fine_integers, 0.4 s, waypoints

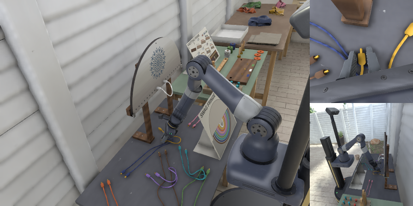R 590 -37 18, 44 22 -87, 43 -90 -1, 23. Base. Camera 28 868 1040, 45 -69 -57, -87 -48 -10
59034,-3702,1789,-28541,-6480,-7453,2279,0,0,0

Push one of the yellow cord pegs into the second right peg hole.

57939,-4187,1763,-28538,-6491,-7446,2279,20,-1,3
